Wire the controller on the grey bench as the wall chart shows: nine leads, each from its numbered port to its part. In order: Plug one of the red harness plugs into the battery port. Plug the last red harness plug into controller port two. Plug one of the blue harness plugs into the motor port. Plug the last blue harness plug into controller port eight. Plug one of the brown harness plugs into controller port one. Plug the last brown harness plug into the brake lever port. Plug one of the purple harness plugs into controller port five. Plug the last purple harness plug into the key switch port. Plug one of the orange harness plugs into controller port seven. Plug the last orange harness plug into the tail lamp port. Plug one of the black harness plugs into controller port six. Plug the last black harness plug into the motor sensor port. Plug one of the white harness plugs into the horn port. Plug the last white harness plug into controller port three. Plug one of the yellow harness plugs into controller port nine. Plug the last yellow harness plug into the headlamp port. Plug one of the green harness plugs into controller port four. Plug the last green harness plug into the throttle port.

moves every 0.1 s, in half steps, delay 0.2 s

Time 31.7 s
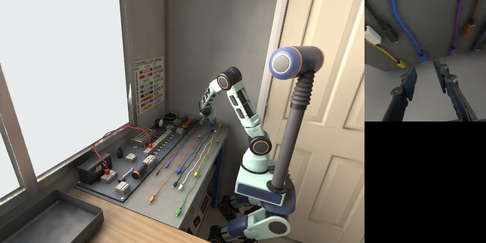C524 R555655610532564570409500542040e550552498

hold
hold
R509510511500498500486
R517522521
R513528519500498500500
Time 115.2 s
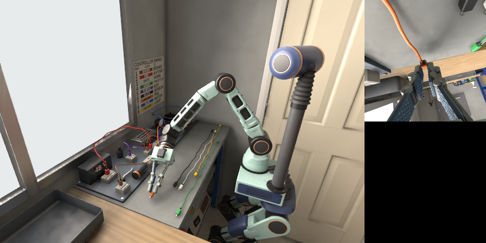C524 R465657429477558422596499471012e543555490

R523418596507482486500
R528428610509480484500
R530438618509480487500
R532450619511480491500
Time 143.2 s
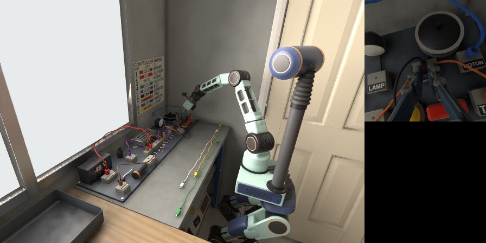C524 R493653617448582523540500592020e573559534

R504492498
R512476494
R521456490500498500500
R531438487502494497500
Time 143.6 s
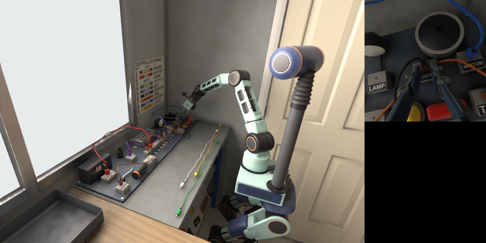C524 R493653617448582523540500592022e573558534

R540428484507486490518
R548424480510478482500
R555426473514470473500
R562438463516464463500
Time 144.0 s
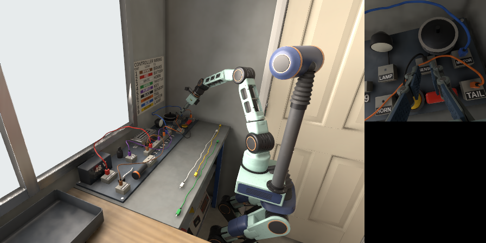C524 R499641614450583522535496593022e578553527

R567452456519462455500
R570468451521464452500
R569482446521468449500
R569492443520470446500
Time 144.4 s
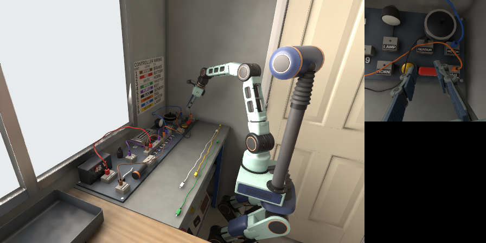C524 R513626607467592522508479597040e580546516

R569502439523470443500
R567510439523472443500
R566518441521472442500
R566528444520472443500
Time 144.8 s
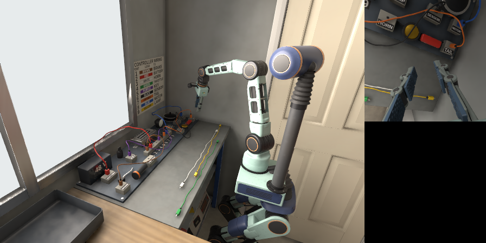C524 R528624594497594533475467591040e582541502

R564538450520470443500
R563548459520468446500
R558562472517466448500
R552574485515464450500
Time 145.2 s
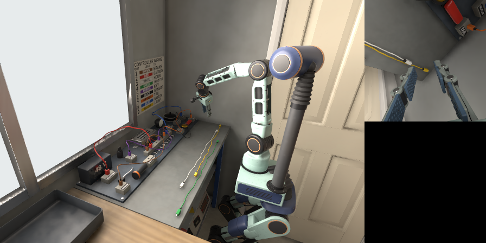C524 R543631581527581553439473574040e585539491

R540578501514464456500
R529576511510468465500
R519562515504474476500
R510546514503482485500e477512537
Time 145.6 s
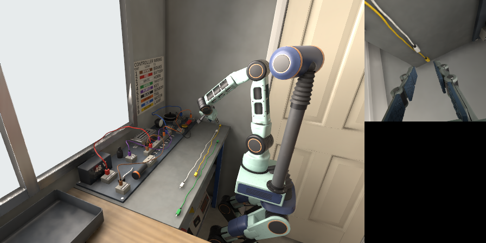C524 R553645578536564568417489554040e581540494

R506526509502490494500
R502510504499496497500
R500502500
hold
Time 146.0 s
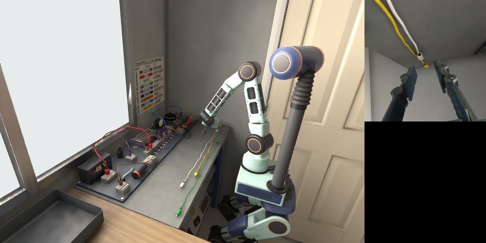C524 R556655581534557575409499541040e575543502

hold
R509506511500504500482
R518512523500508500500
R524518529500510500500
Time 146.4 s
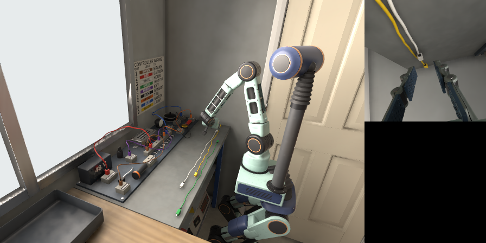C524 R556656581533557575409500541040e575543502

R522516525500508500500
R513520516
R505524506500502500500
R502520501
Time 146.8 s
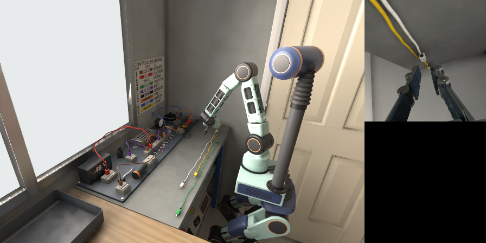C524 R561659586538557573412500547022e573545507

R500514500
hold
hold
hold
